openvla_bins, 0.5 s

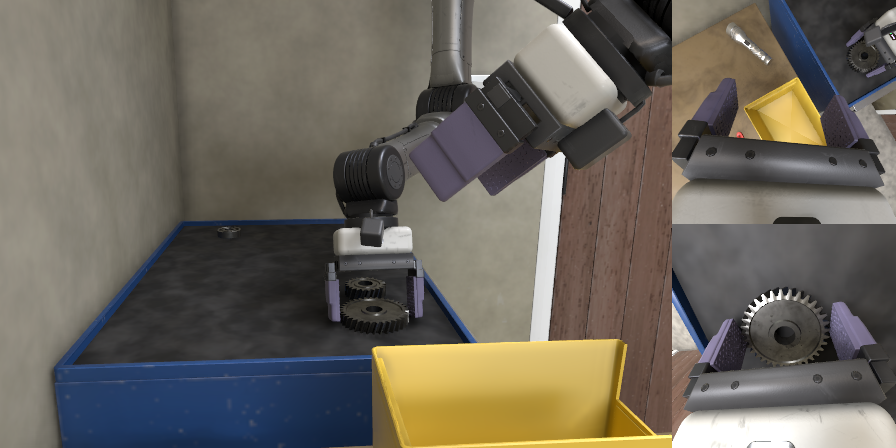R 50 109 719, 3 100 -7, -99 3 -13, 94. L 94 -40 399, -67 57 48, 54 -8 84, 94. Base. Camera 290, 0 -97 -23

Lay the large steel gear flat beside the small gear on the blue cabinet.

128 85 124 129 128 128 255 128 128 128 128 128 128 255 128 128 128
